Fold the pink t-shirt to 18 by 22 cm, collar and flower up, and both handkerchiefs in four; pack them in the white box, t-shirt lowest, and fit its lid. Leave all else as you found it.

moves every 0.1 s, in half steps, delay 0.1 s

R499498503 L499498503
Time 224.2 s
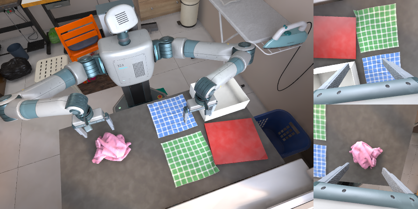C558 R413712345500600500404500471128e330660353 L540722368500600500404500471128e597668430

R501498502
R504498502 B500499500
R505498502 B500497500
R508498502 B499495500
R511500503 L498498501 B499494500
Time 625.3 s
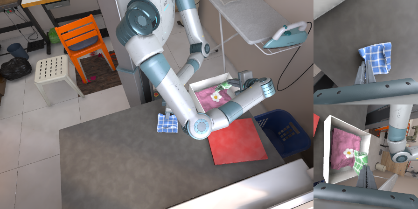C558 R589708420476568570478426564003e531666335 L499758389487599490495490401004e550694469

hold
hold
R499498503
hold
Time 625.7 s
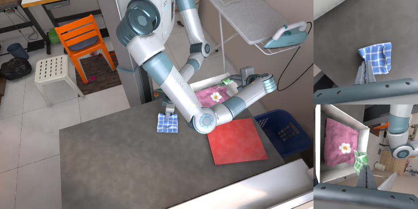C558 R592709425476567570479426564003e533667338 L499758389487599490495490401004e550694469

hold
hold
hold
hold
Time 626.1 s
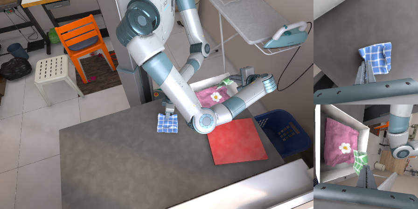C558 R592709426476567570479426563003e533667338 L499758389487599490495490401004e550694469

hold
hold
hold
hold
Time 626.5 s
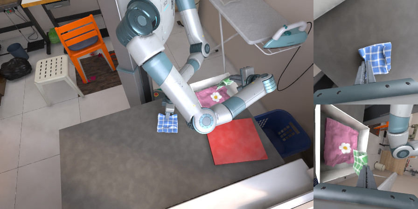C558 R592709426476567570479426563003e533667338 L499758389487599490495490401004e550694469

hold
R493512508503500501500
R488524516505500502500
R485534522506500503500
R488534523506500503500
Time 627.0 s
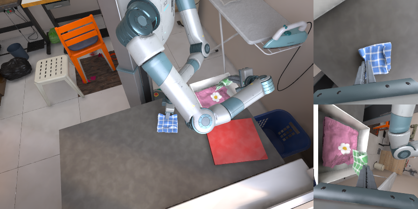C558 R591712427476565572479424562003e533668338 L499758389487599490495490401004e550694469

R488536523506500503500
R488536523507500501500
R489536520507502501500
R488538519508502502500
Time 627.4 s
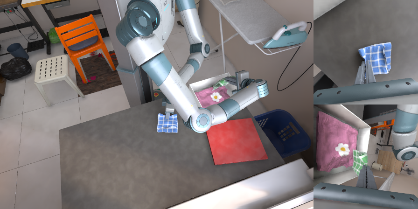C558 R589719431475561575480421558003e530673342 L499758389487599490495490401004e550694469

R490538515508500502500
R493536511506500503500
R497532502503500501500
R499528494497500499500
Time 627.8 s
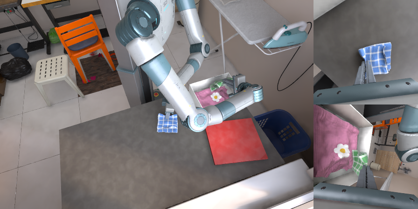C558 R587726433474558577482418555003e528677345 L499758389487599490495490401004e550694469

R503524485495500498500
R504522482495500498500
R506520478495500498500
R506522478494500497500
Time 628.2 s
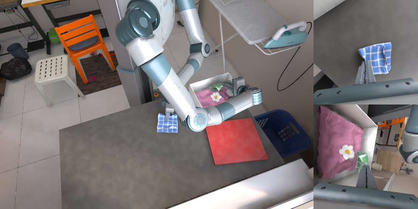C558 R588730430474560576481420557003e528677345 L499758389487599490495490401004e550694469

R508522477491500496500
R507524475486500496500
R508524473484500495500
R508522473484500495500
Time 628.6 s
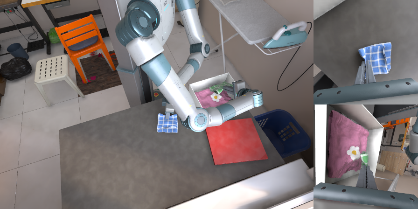C558 R589735425476565572480424562003e529676344 L499758389487599490495490401004e550694469

R508522473484500493500
R508522473484500493500
R508524473483500494500
R508522473483500494500
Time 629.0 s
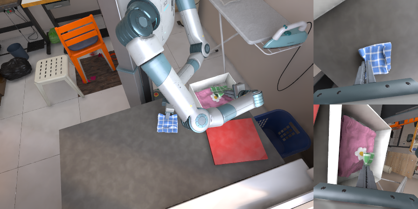C558 R591739420478572565477431569003e529674342 L499758389487599490495490401004e550694469

R507522475481500495500
R505522476481500495500
R506522478483500494500
R505520481483500494500
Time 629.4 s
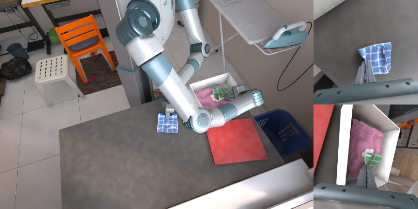C558 R592743415481580557475440576003e530673341 L499758389487599490495490401004e550694469

R504512486
hold
hold
hold
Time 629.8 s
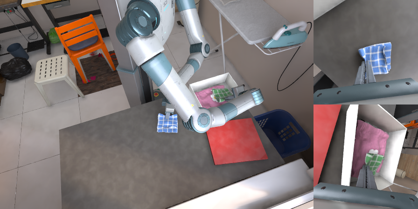C558 R593746413483584552473445579003e530672341 L499758389487599490495490401004e550694469

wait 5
R500502500 L499486503493500499500
R499506498500500500510 L499472503488500500500
R500504500500500500506 L501462502484500500500
R498500504 L502458499484500500500
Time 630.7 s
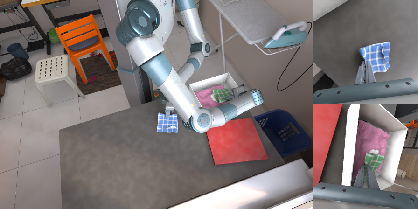C558 R593747412483584552473445579008e530672341 L499755389487598485495484401004e552694472

R498494505500500500504 L502456499487500501500
R497494506500500500512 L504454500490500499500e522492506
R497494506 L507452501493500499500
R497494506 L508448498493500499500
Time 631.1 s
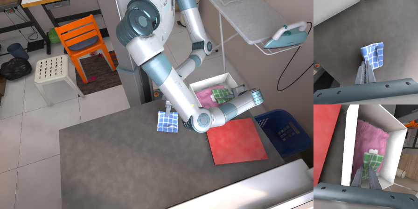C558 R593746413483584552473445579019e530672341 L500748389488597478495478403004e554694474

L510448497493500499500
R498494501 L511448499494500497500
R502484492 L511450499494500497500
R505472484 L509450500494500497500e518488492
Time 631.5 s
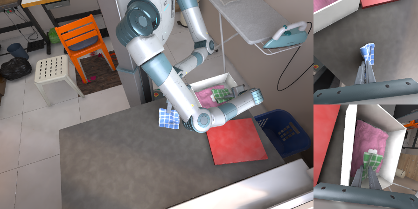C558 R593745413482584552473445579019e530672341 L502739388488596474494474404004e557693473

R508462477 L511450499493500499500e520486495
R508458477 L513452499493498499500e520486495
R508458477 L520454503496496498500
R506460478497500499504 L524458505498494497500
